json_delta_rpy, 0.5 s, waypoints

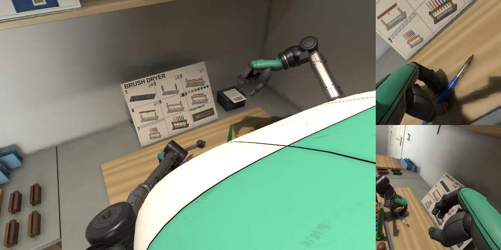R 554 -359 330, 0 47 -88, 71 63 33, 23, tips 15 28 124, 24 65 126, 7 66 126, -10 40 66, -21 39 59. L 594 -69 23, -6 1 -100, -100 2 6, 21, tips 15 -28 124, 24 -64 125, 6 -65 125, -10 -40 67, -21 -39 60. Base. Camera 41 96 763, 69 -30 -66, -43 -90 -5

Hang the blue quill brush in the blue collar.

{"right": {"position": {"x": -0.5, "y": -0.3, "z": 1.2}, "thumb": {"thumb_x": 0.1, "thumb_y": -0.6, "thumb_z": 0.0}, "index": {"index_x": 0.0, "index_y": 0.1, "index_z": 0.0}, "middle": {"middle_x": 0.0, "middle_y": -0.1, "middle_z": 0.0}, "ring": {"ring_x": -0.1, "ring_y": 0.4, "ring_z": -0.3}, "little": {"little_x": 0.5, "little_y": -0.2, "little_z": -0.4}}, "left": {"position": {"x": 8.0, "y": 0.0, "z": -3.0}, "rotation": {"roll": 0.0, "pitch": -3.5, "yaw": 0.0}, "thumb": {"thumb_x": 0.6, "thumb_y": 0.2, "thumb_z": 0.5}, "index": {"index_x": 0.3, "index_y": -0.8, "index_z": 0.3}, "middle": {"middle_x": 0.0, "middle_y": 0.6, "middle_z": -0.7}, "ring": {"ring_x": -0.1, "ring_y": 0.0, "ring_z": 0.1}, "little": {"little_x": -0.7, "little_y": 0.6, "little_z": 0.1}}, "base": {"forward": -0.1, "left": 0.4, "turn_left": 0.0}}
